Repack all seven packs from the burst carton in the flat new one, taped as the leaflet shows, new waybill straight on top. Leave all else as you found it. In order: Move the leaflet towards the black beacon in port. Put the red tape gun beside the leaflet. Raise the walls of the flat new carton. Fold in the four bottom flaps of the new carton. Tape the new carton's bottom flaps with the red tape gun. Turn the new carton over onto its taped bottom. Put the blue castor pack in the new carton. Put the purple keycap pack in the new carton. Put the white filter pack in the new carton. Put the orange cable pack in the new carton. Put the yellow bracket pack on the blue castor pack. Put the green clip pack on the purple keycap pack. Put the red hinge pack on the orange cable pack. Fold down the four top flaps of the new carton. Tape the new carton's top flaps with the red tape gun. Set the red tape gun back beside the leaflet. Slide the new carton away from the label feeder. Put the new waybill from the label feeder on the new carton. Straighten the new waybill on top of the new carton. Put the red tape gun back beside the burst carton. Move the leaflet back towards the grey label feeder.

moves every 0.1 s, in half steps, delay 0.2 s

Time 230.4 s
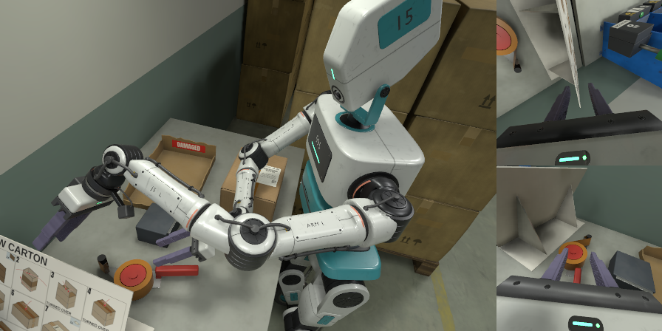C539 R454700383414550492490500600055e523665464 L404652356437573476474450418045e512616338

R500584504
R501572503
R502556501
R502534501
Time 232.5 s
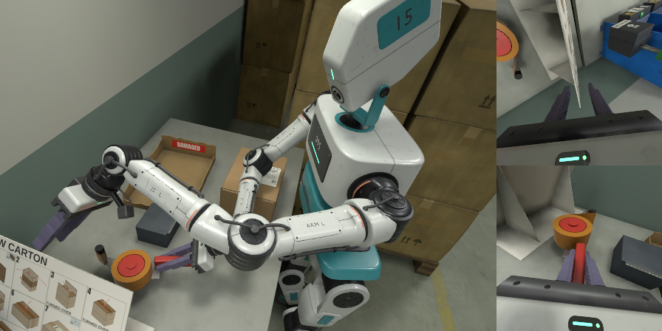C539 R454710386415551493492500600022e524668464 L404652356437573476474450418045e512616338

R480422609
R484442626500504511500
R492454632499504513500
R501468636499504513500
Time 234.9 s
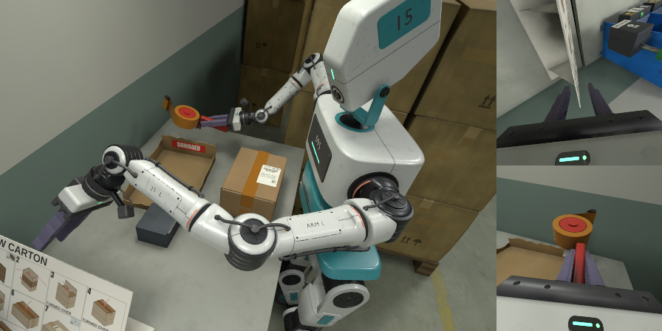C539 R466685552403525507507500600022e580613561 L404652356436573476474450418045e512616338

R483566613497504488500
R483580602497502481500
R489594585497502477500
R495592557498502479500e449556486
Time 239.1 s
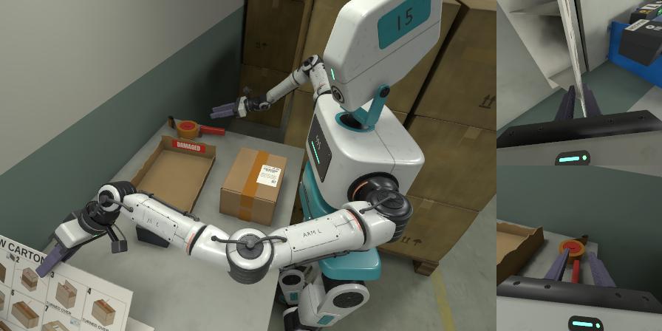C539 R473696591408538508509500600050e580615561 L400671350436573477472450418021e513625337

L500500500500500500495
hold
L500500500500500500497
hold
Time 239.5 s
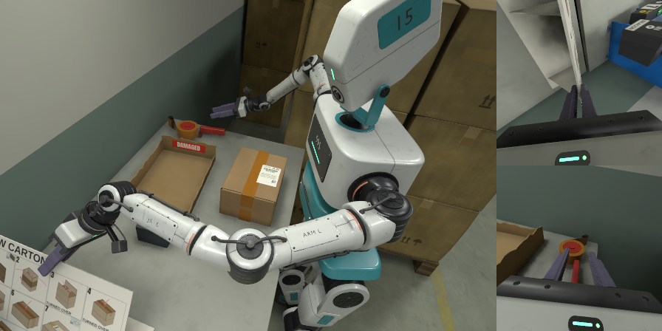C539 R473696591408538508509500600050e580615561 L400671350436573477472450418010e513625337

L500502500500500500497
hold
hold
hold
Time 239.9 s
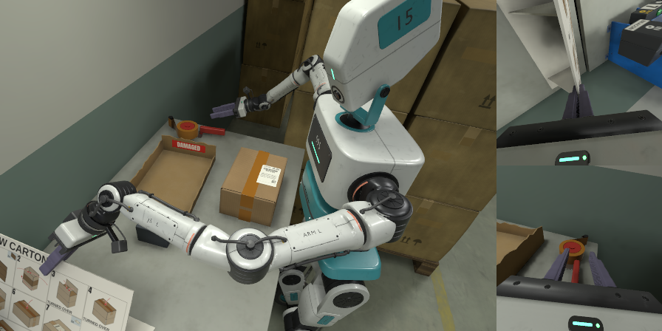C539 R473696591408538508509500600050e580615561 L400671350436573478471450418003e513625337

L498488499
L504470502500498500504
L525440509502486496500
R502500501 L552420521505472493500e495454507
L573426532508462492500e499454506
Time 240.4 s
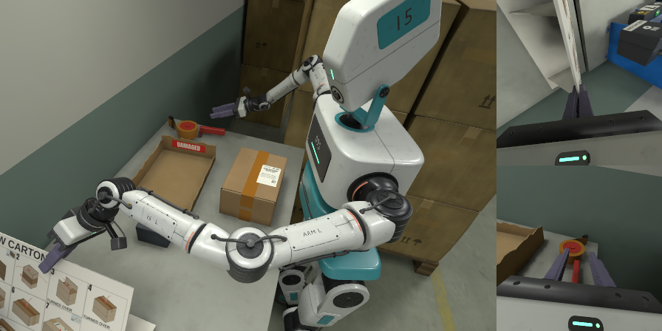C539 R473696591408538508509500600050e580615561 L401667350437574477473451417003e513624337

L589444535508458492500
L599464539508456492500
L604474542506454492500
L608484543503452493500e497488521
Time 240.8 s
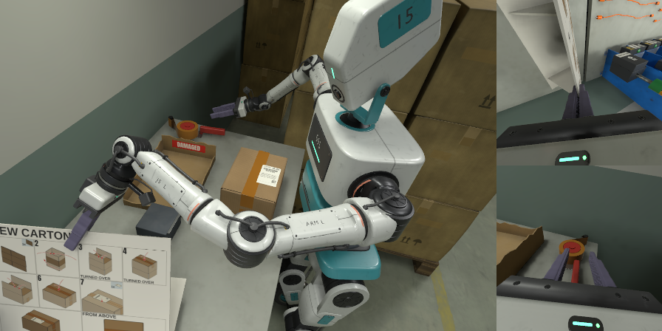C539 R473696591408538508509500600050e580615561 L418653357451580465495457410003e512616339

L610490544502452495500e494478524
L610494544500454496500e496466524
L611496547498454495500e501440527
L611502545495452496500e508420532
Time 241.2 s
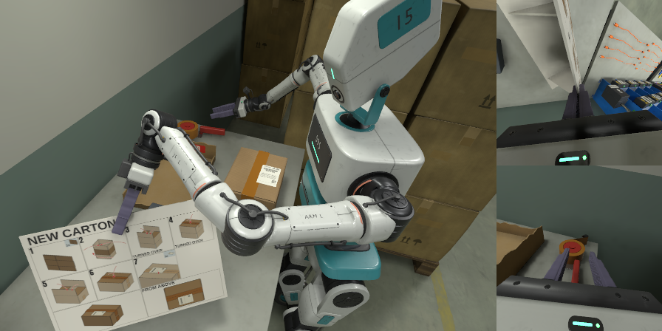C539 R473696591408537508509500600050e580615561 L442651367470583453526460412003e511613343

L610502542495452498500e512416538
L610508542492452499500e513432545
L610514542490452498500e511446553
L606524543487454499500e507468553
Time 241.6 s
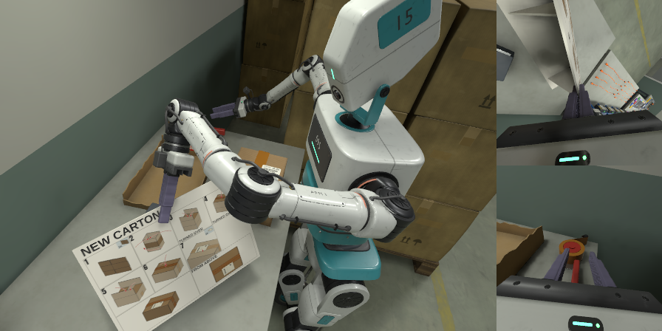C539 R473696591408538508509500600050e580615561 L465652377491582444554457428003e512598350

L602538541487454501500e504484554
L589554535487456501500e504490561
L570564529487460501500e505496563
L543560517491476500500e502502549
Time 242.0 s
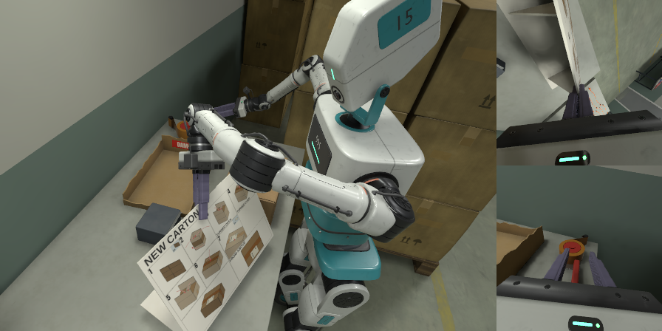C539 R473696591408538508509500600050e580615561 L490660387514576437577451459003e514590365

L517550505496492498540e498512525
L504528500498498499540
L502508501500500500540
L499500502500500500540
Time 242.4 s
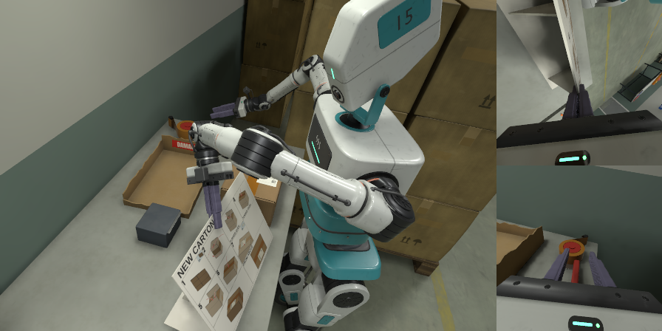C539 R473696591408538508509500600050e580615561 L495671389522573435581450470003e514591372

L500500500501500498539
hold
hold
hold
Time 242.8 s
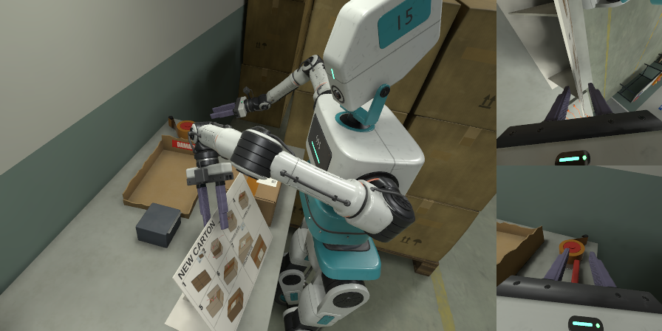C539 R473696591408538508509500600050e580615561 L495671389522574436581450470046e513591372

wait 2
L484470506
L468442512
L462432516
L466432513499500502500
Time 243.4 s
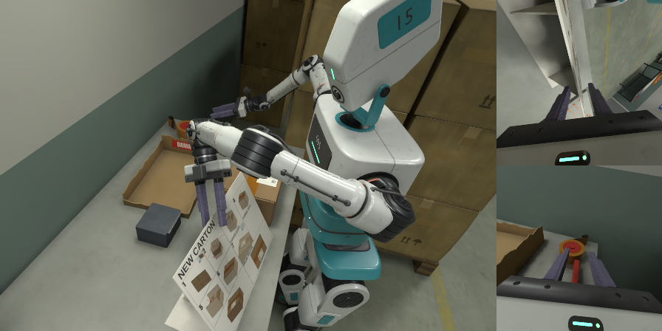C539 R473696591408538508509500600050e580615561 L493666390522574436581450470046e514591372

L482430512503502512500
L499428508506502522500e533428489
L517430505508500526500e547410482
L529438504509498524500e547422473
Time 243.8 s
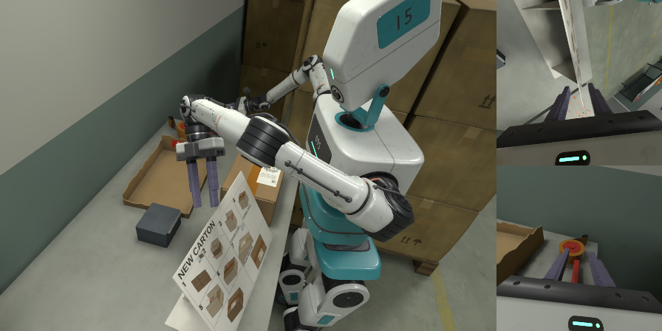C539 R473696591408538508509500600050e580615561 L488649393515577438585457468046e518581374

L519464502507500514500e529456478
L506490501e510488493
L500500500
hold
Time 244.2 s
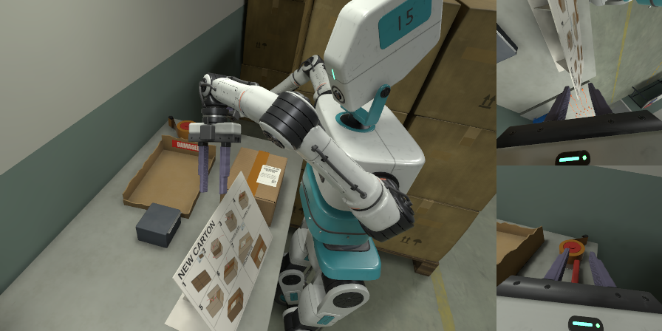C539 R473696591408537508509500600050e580615561 L492640393506581441589469466046e525570370

hold
hold
hold
hold
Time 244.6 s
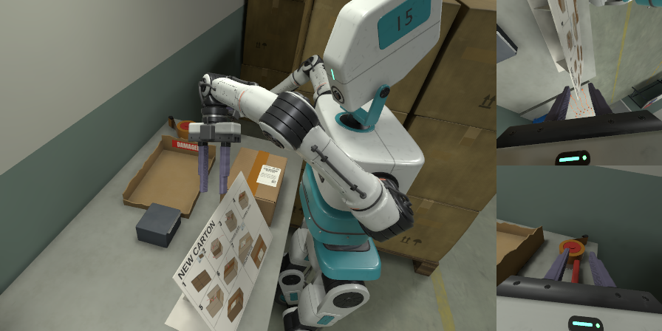C539 R473696591408538508509500600050e580615561 L492641393506581441589469467046e525570370

hold
hold
hold
hold
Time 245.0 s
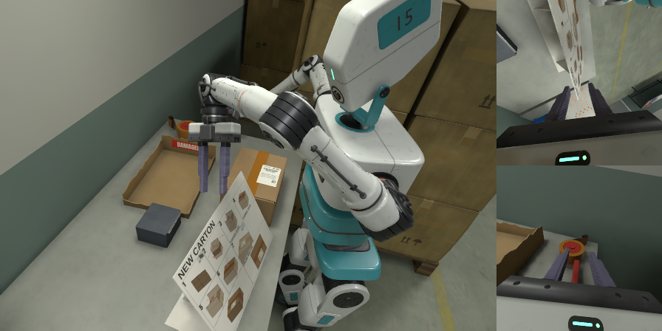C539 R473696591408538508509500600050e580615561 L492641393506581441589469467046e525570370

hold
hold
hold
hold
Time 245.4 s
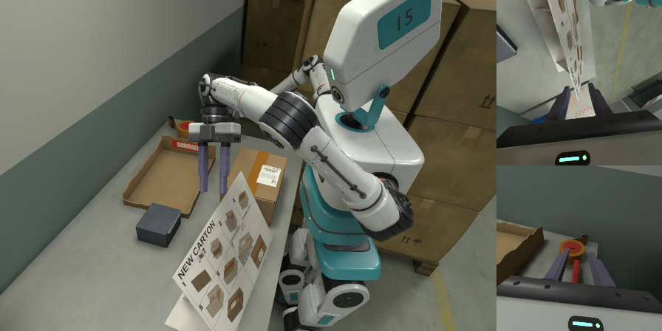C539 R473696591408538508509500600050e580615561 L492641393506581441589469467046e525570370

done
